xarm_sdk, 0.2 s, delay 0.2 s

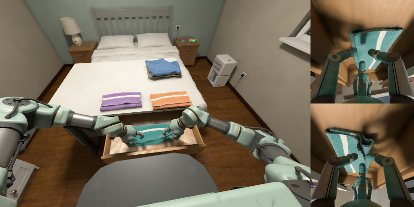R 421 -138 784, 13 37 -92, -88 46 6, 22, tips 0 -21 147, 16 9 146, -16 9 146. L 420 53 784, 13 -37 -92, 88 47 -6, 30, tips 0 25 146, 19 -11 146, -20 -11 146. Base. Head -8 48. Camera 104 -12 1433, 66 -9 -74, -14 -99 0
right.set_servo_cartesian([420.5, -138.0, 783.6, 176.1, 22.8, -119.3])
right.set_gripper_position(134)
right.move_thumb(0.0, -20.9, 146.5)
right.move_index(15.5, 8.7, 145.9)
right.move_middle(-16.3, 9.5, 145.8)
left.set_servo_cartesian([419.5, 52.9, 784.0, -176.0, 23.0, 119.6])
left.set_gripper_position(181)
left.move_thumb(0.0, 25.1, 145.7)
left.move_index(18.6, -10.7, 145.6)
left.move_middle(-19.8, -11.3, 145.6)
base.move(0.0, 0.0, 0.0)
head.move(-8.1, 47.9)

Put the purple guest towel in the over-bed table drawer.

right.set_servo_cartesian([433.8, -130.2, 838.3, 176.9, 23.1, -119.1])
right.set_gripper_position(258)
right.move_thumb(0.0, -29.9, 146.5)
right.move_index(25.5, 14.7, 146.9)
right.move_middle(-26.3, 14.5, 146.8)
left.set_servo_cartesian([431.8, 60.4, 838.6, -177.0, 23.6, 118.8])
left.set_gripper_position(262)
left.move_thumb(0.0, 29.9, 146.5)
left.move_index(26.2, -14.6, 146.3)
left.move_middle(-26.4, -15.1, 146.2)
base.move(0.1, 0.1, 0.0)
